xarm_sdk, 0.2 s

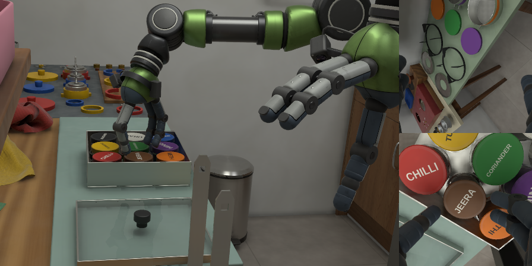R 457 -251 95, -1 0 -100, -74 -67 1, 57, tips 0 -38 145, 12 37 146, -12 36 146. L 369 360 286, 62 31 -72, -65 -31 -69, 126, tips 0 75 145, 12 -74 147, -12 -74 147. Base. Camera 593 815 457, -22 -93 -30, -97 21 7
right.set_servo_cartesian([456.5, -251.1, 94.6, 179.3, 0.4, -48.2])
right.set_gripper_position(384)
right.move_thumb(0.0, -37.7, 145.1)
right.move_index(11.5, 36.6, 146.5)
right.move_middle(-11.5, 36.2, 146.3)
left.set_servo_cartesian([369.0, 360.0, 286.2, -136.0, 0.3, -64.1])
left.set_gripper_position(850)
left.move_thumb(0.0, 75.2, 145.4)
left.move_index(11.5, -74.1, 146.5)
left.move_middle(-11.5, -74.1, 146.5)
base.move(0.0, 0.0, 0.0)

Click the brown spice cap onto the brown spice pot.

right.set_servo_cartesian([456.6, -251.4, 91.9, 179.7, 0.2, -48.2])
right.set_gripper_position(256)
right.move_thumb(0.0, -25.7, 145.1)
right.move_index(11.5, 24.6, 146.5)
right.move_middle(-11.5, 24.2, 146.3)
left.set_servo_cartesian([368.9, 360.1, 286.2, -136.0, 0.2, -64.1])
base.move(0.0, 0.1, 0.0)
